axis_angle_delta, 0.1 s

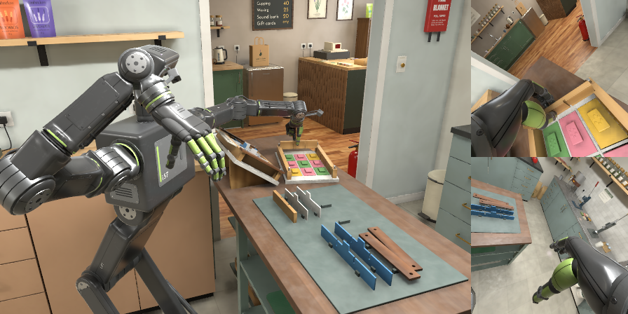R 360 -297 396, 0 0 -100, 100 0 0, 96, tips 15 -12 123, 21 106 124, 4 106 125, -13 107 122, -28 104 102. L 285 817 82, 0 2 -100, 42 -91 -1, 7, tips 15 -36 124, 24 -58 125, 6 -57 125, -10 -43 56, -22 -41 51. Base. Camera 724 -896 687, -39 85 -36, 91 40 -3

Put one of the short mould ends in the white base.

right position: 0.0 0.0 0.0; thumb: 0.0 0.0 0.0
left position: -0.1 0.0 -0.5; rotation: 0.60 -0.11 0.79 0.1; gripper: 0.0; thumb: 0.3 -2.1 -0.8; index: -0.2 0.9 -0.4; middle: 0.0 1.2 -0.6; ring: 0.0 0.0 0.0; little: 0.0 0.0 0.0
base: 0.0 0.0 0.0
